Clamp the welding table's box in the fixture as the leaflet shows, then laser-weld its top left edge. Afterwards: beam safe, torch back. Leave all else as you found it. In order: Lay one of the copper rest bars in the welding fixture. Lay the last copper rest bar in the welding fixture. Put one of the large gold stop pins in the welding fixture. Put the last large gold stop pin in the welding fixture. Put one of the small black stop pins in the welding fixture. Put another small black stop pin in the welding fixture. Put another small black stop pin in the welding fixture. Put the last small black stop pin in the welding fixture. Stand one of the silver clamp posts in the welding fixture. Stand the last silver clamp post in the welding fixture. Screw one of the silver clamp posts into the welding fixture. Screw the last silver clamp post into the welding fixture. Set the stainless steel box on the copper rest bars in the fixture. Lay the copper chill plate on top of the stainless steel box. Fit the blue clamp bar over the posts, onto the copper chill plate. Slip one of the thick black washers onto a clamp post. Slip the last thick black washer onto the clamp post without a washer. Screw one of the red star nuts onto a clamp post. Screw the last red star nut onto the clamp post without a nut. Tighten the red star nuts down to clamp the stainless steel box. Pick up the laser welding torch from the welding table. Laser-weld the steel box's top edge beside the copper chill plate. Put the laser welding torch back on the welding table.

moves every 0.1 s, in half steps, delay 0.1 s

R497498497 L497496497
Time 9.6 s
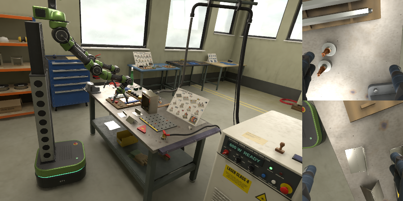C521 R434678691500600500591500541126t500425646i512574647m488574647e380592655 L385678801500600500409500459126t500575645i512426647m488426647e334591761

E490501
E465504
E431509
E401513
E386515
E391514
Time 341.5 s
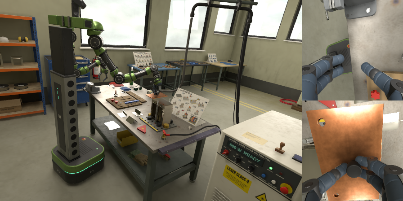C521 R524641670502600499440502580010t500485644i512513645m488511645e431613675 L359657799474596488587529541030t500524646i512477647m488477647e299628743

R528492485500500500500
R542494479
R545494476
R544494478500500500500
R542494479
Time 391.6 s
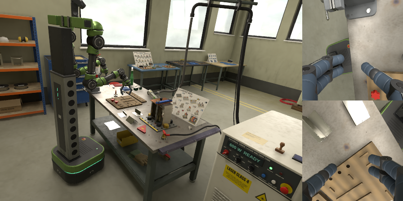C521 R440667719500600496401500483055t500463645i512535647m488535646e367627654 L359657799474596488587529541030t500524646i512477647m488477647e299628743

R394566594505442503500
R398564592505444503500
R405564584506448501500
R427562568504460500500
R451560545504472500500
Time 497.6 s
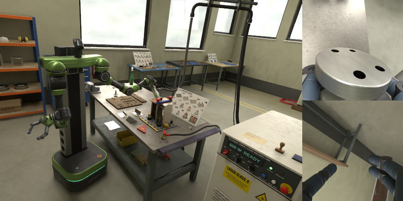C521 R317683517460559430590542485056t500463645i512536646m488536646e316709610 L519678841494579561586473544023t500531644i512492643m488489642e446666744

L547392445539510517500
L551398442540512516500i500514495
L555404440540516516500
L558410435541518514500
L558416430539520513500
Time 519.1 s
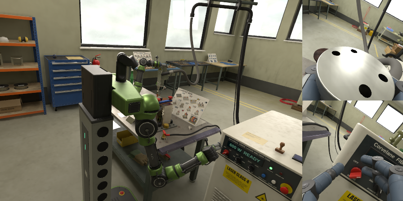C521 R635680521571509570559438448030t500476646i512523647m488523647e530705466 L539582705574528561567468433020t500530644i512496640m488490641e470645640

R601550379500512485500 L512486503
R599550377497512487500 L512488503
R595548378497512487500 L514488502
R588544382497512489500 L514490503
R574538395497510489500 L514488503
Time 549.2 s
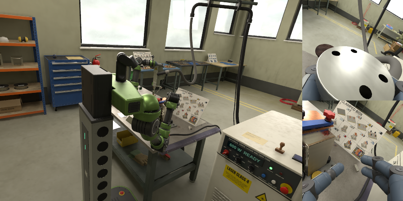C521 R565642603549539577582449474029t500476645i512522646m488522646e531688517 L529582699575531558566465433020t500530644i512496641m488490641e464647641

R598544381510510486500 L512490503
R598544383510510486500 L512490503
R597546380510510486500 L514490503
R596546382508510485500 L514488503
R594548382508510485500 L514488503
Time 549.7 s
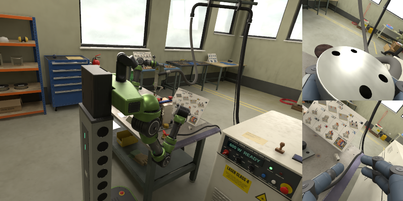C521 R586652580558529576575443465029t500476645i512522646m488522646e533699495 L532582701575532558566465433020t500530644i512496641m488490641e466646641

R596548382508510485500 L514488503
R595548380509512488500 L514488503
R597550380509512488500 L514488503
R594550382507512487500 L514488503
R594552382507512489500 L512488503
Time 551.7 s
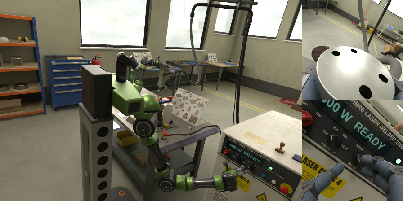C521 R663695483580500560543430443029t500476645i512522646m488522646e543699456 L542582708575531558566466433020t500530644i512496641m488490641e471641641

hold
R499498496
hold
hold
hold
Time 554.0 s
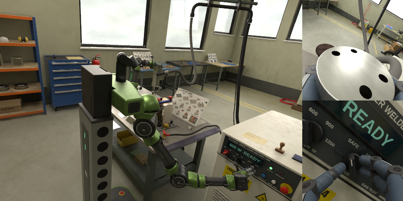C521 R680696492580500560542430443024t500479645i512520646m488520647e557691458 L527582698575531558566465433020t500530644i512496641m488490641e463648641

hold
R499496496 L500488494
hold
R499498496
hold
hold
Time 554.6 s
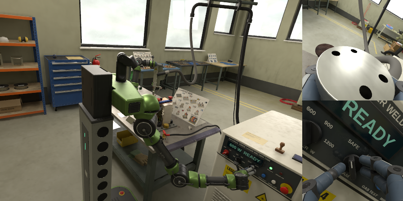C521 R680696492580500560542430443024t500479645i512520646m488520647e557690458 L528582698575531558566465433020t500530644i512496641m488490641e463648641

R499498496
hold
Rt500503500i500497500m500496500
Rt500505500i500495500m500495500 L496492491
Rm500495500 L497494489
Rt500505500i500495500m500495500 L497498489
Rt500505500i500495500m500495500 L497498489
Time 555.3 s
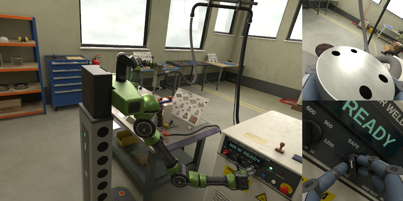C521 R680696492580500560542430443014t500484645i512515647m488515647e557690458 L528583698575531558566466433020t500530644i512496641m488490641e463649641

Rt500505500i500495500m500495500 L498498491
Rt500505500i500495500m500495500 L498496491
Rt500499500i500495500m500499500
Rt500511495i500492496m500491496
Rt500523487i500484491m500482491 L498492493
Rt500532479i500476486m500475486
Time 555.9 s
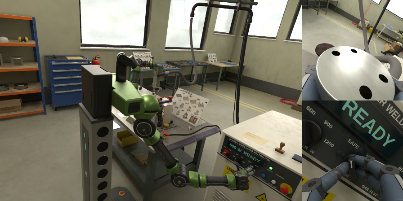C521 R680696492580500560542430443005t500488645i512510647m488510647e557690458 L528584698575532558566466433020t500530644i512496641m488490641e463650641

Rt500530481
Ri500477488 L496492493
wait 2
R497498495512500509500 L496490491
R497498495526500519500 L498488491
R497498495536500528500 L499488487
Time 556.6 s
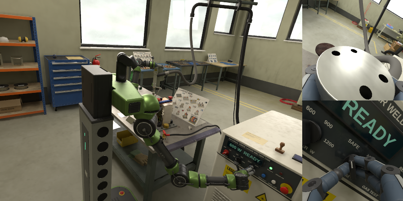C521 R681696492580500559544432441003t500489644i512510646m488510646e558690458 L528584698575532558566465434020t500530644i512496641m488490641e463650641

R497498495542500531500 L501488488
R497498495544500532500 L499488487
R497498495545498532500
R497498495544498532500
R497498495540498529500 L495490495
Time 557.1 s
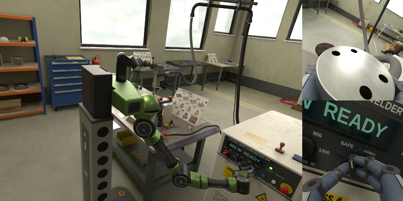C521 R681696492581500559555464425003t500489644i512510646m488510646e560688457 L529584697575532558566466433020t500530644i512496641m488490641e464650641

R497498495526500519500
R497498495514500510500
hold
hold
hold
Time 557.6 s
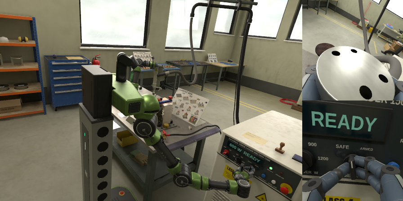C521 R681696492581500559558481421003t500489644i512510646m488510646e560688457 L529584697575532558566466433020t500530644i512496641m488490641e464650641

R497498495540500529500
R497498495578500557500 L498490493
R497498495610500580500 L500490494
R497498497615498583500 L501490494
R495498497592498567500 L501490496
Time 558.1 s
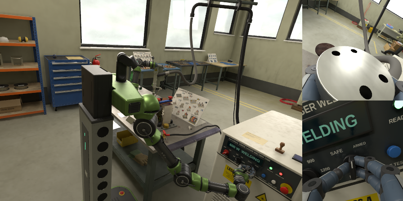C521 R681696492581500559553543427003t500489644i512510646m488510646e561688457 L529584697575532558566466433020t500530644i512496641m488490641e464650641

R495498497563498545500 L501490496
R494498499525500517500
R494498499492500492500 L499488496
R494498499450500461500 L501488496
R494498499413500435500t500528483i500475487
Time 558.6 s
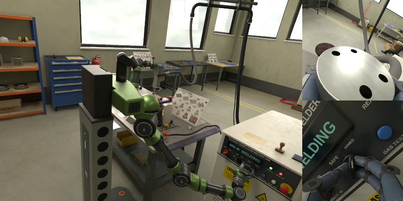C521 R681696492581500559547560435004t500489644i512510646m488510646e560688458 L530584698575532558566466433020t500530644i512496641m488490641e464649641

R494498499389498418500
R495498497387498418500
R497498497416498440500
hold
hold
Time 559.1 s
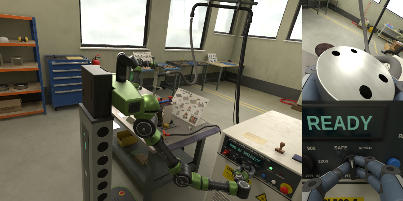C521 R681696492581500559558484420003t500489644i512510646m488510646e560688457 L530584698575532558566466433020t500530644i512496641m488490641e464649641

hold
hold
L498482493
L500474494
L510474502
L522480512
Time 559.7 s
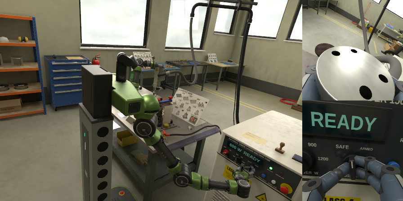C521 R681696492581500559558482421003t500489644i512510646m488510646e560688457 L530583699575532558566466433020t500530644i512496641m488490641e465648641

L530486522
L531488522
L521488514
hold
hold
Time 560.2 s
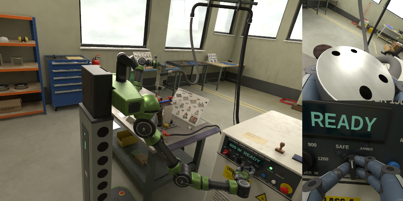C521 R681696492581500559558482421003t500489644i512510646m488510646e560688457 L536583704575532558566465433020t500530644i512496641m488490641e468645641

hold
L496488493
hold
hold
hold
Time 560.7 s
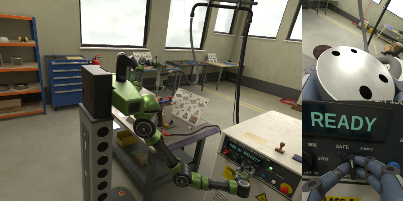C521 R681696492581500559558482421003t500489644i512510646m488510646e560688457 L536582704575531558566466433020t500530644i512496641m488490641e468645641

hold
hold
L496492493
L496494493
L496496493
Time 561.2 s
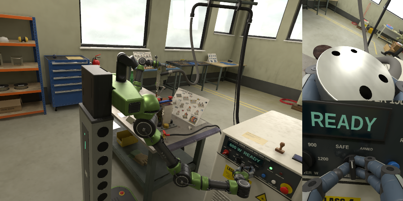C521 R681696492581500559558482421003t500489644i512510646m488510646e560688457 L536583704575531558566466433020t500530644i512496641m488490641e468645641

L498496493
L498496493
L498496493
hold
hold
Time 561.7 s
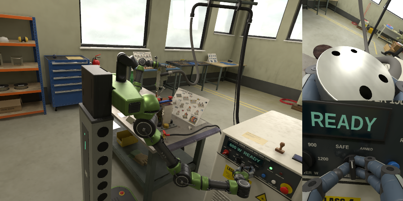C521 R681696492581500559558482421003t500489644i512510646m488510646e560688457 L536584704575531558566466433020t500530644i512496641m488490641e468646641

L496492493
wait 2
L498490493
Rt500527484i500475486m500475486 L498490491
L499488489
L501488488
L501488488
hold
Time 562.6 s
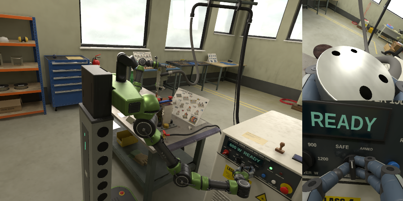C521 R681696492581500559558482421003t500489644i512510646m488510646e560688457 L537584703575532558566466433020t500530644i512496641m488490641e468646641

L496490491
L496492493
hold
hold
R497498497538500528500 L497492495
R497498497578500557500 L499492496
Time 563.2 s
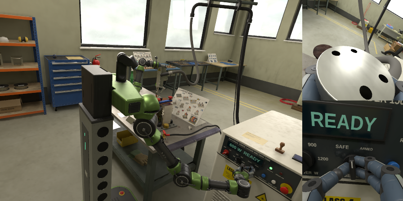C521 R681696492581500559558482421003t500489644i512510646m488510646e560688457 L537584703575532558566466433020t500530644i512496641m488490641e468646641

R497498497610500580500 L499490496
R497498497615498583500 L501490496
R495498497592498567500 L501490496
R495498497563498545500 L501490496
R494498499525500517500 L501490496
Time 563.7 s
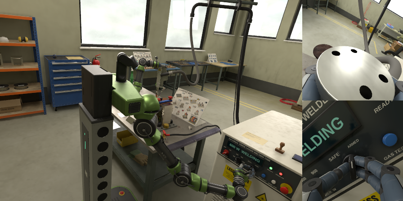C521 R681696492580501559546562437003t500489644i512510646m488510646e560688458 L538584704575532558566466433020t500530644i512496641m488490641e468646641

R494498499492500492500 L499488496
R494498499450500461500 L499488496
R494498499415500435500 L499488496
R494498499391498419500
R495498497387498418500 L500488494
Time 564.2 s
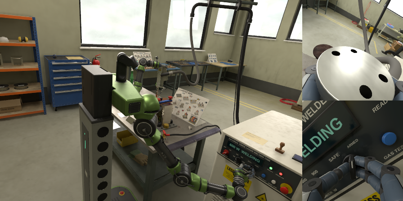C521 R681696492581500559555536425003t500489644i512510646m488510646e561688457 L538584704575532558566466433020t500530644i512496641m488490641e469645641

R495498497416498440500
hold
hold
hold
hold
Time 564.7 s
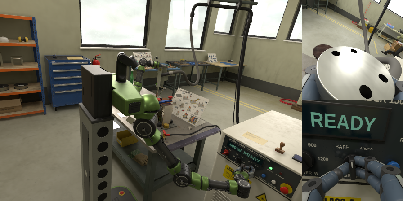C521 R681696492581500559558482421003t500489644i512510646m488510646e560688457 L538584704575532558566466433020t500530644i512496641m488490641e469645641

L496480493
L496474493
L495474495
L493480496
L491486496
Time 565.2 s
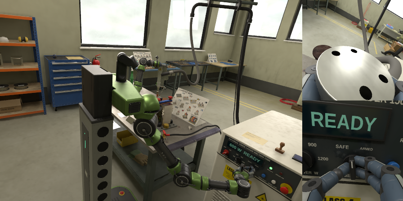C521 R681696492581500559558482421003t500489644i512510646m488510646e560688457 L539583705575532558566466433020t500530644i512496641m488490641e469644641

hold
hold
hold
hold
hold
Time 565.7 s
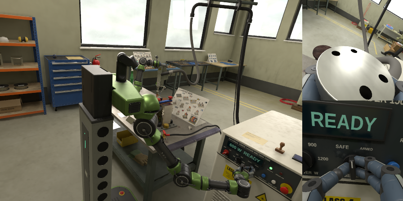C521 R681696492581500559558482421003t500489644i512510646m488510646e560688457 L538582705575531558566466433020t500530644i512496641m488490641e468644641

hold
L498490493
L498492493
L498496493
L498496493
L496496493
L496494493
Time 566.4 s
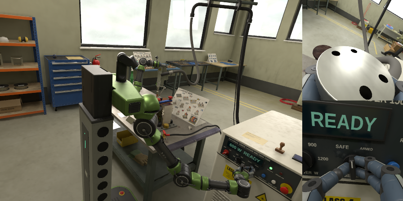C521 R681696492581500559558482421003t500489644i512510646m488510646e560688457 L538584705575531558566465433020t500530644i512496641m488490641e469645641

L496494491
hold
hold
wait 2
L498490493
hold
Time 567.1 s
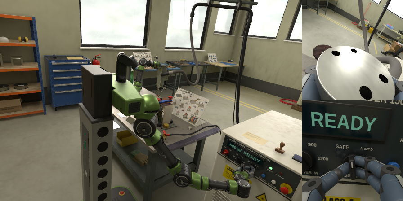C521 R681696492581500559558482421003t500489644i512510646m488510646e560688457 L538584705575532558566466433020t500530644i512496641m488490641e469645641

L499488489
L499488487
hold
Rt500527485i500474485 L499488489
hold
L496492493
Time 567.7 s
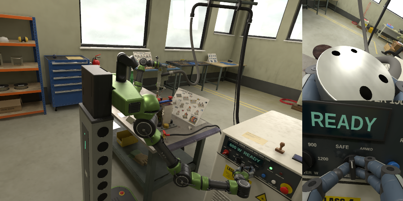C521 R681696492581500559558482421003t500489644i512510646m488510646e560688457 L539584704575532558566466433020t500530644i512496641m488490641e469645641

hold
L495490495
hold
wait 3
R497498497538500528500 L498490493
R497498497578500557500 L499490496
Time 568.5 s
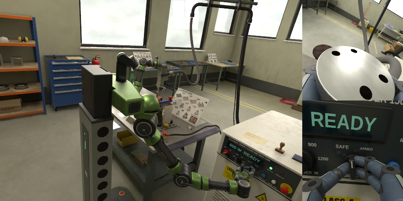C521 R681696492580500559558482421003t500489644i512510646m488510646e560688457 L539584704575532558566466433020t500530644i512496641m488490641e469645641

R497498497610500580500 L501490496
R497498497615500583500 L501490496
R495498497592498567500 L501490496
R495498497563498545500
R494498499525498517500 L499488496
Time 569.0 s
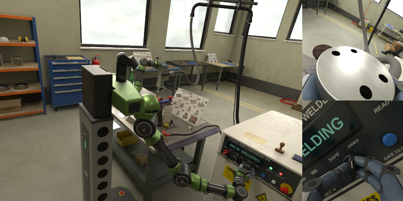C521 R681696492581501559546562437003t500489644i512510646m488510646e560688458 L539584705575532558566466433020t500530644i512496641m488490641e469645641

R494498499492500492500 L499488496
R494498499450500461500 L501488496
R494496499415500435500 L501488496
R494498499391500419500
R495498497387498418500
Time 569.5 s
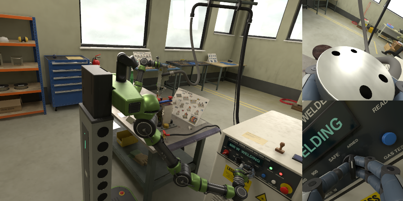C521 R681696492581500559555536425003t500489644i512510646m488510646e561688457 L540584706575532558566466433020t500530644i512496641m488490641e470644641

R495498497416498440500
hold
hold
hold
hold
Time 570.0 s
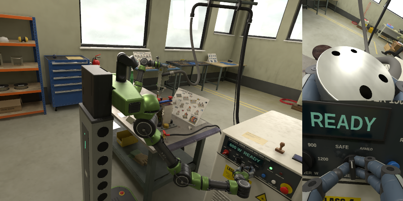C521 R681696492580500559558482421003t500489644i512510646m488509646e560688457 L540584706575532558566466433020t500530644i512496641m488490641e470644641

L498482493
L498474493
L497474497
L496478499
L496486499
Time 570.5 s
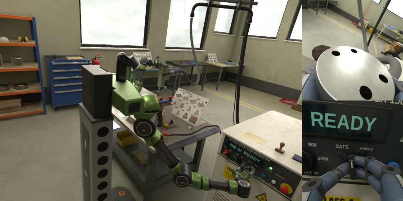C521 R681696492580500559559482421003t500489644i512510646m488509646e560688457 L541582706575532558566466433020t500530644i512496641m488490641e470643641

hold
hold
hold
hold
hold
L496490493
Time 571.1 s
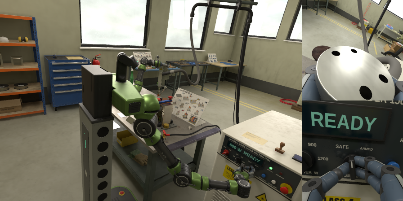C521 R681696492580500559558482421003t500489644i512510646m488509646e560688457 L541582707575531558566466433020t500530644i512496641m488490641e470642641

L496494491
L496496491
L496496491
L496496493
L496494493
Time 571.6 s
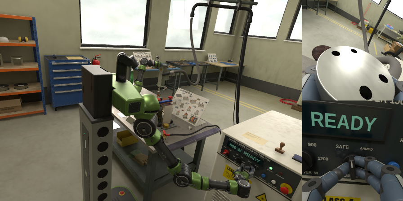C521 R681696492580500559558482421003t500489644i512510646m488509646e560688457 L541584706575531558566466433020t500530644i512496641m488490641e470644641

L496494493
hold
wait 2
L498490491
L499488489
L499488487
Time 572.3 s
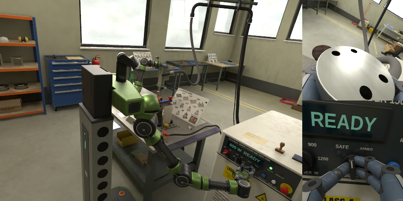C521 R681696492580500559558482421003t500489644i512510646m488510646e560688457 L541584706575532558566466433020t500530644i512496641m488490641e470644641

L499488489
hold
L498490493
hold
L495492495
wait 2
R497498497538500528500 L498490493
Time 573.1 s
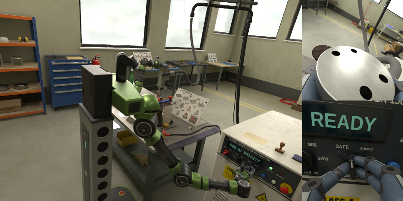C521 R681696492580500559559482421003t500489644i512510646m488510646e560688457 L541584706575532558566466433020t500530644i512496641m488490641e470644641

R497498497578500557500
R497498497610500580500 L500490494
R495498497615500583500 L501490496
R495498497592500567500
R495498497563500545500 L500490498
